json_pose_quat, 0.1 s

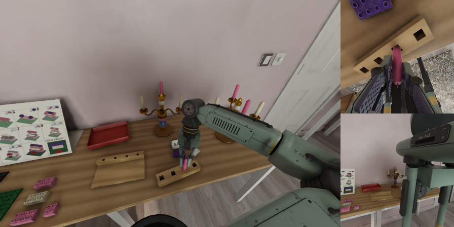R 499 -146 94, -27 15 -95, -48 -88 0, 17. Base. Camera 241 -19 561, 78 -18 -59, -22 -98 0
{"arm": {"position": [0.499, -0.146, 0.094], "rotation": [0.038, -0.956, 0.247, 0.153], "gripper": 0.017}, "base": [0.000, 0.000, 0.000]}

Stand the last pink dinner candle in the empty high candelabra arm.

{"arm": {"position": [0.499, -0.146, 0.100], "rotation": [0.037, -0.956, 0.247, 0.153], "gripper": 0.012}}
